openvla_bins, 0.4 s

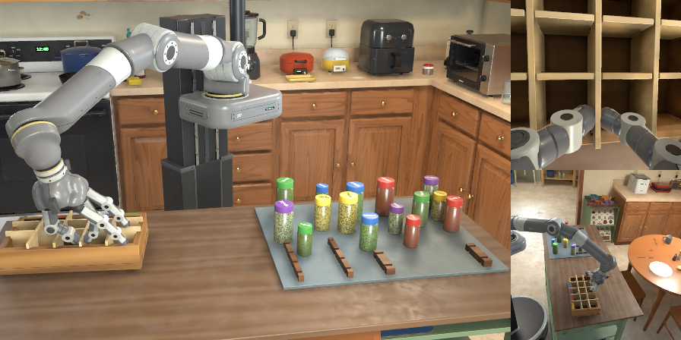R -393 150 1276, 16 80 58, 98 -18 -3, 0, tips 0 -12 175, 30 94 176, 0 11 177, -30 97 176. Base. Camera 660, 0 -94 -35

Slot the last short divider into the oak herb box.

128 128 128 128 128 128 10 128 113 134 128 128 128 128 150 138 128 128 128 128 128 128
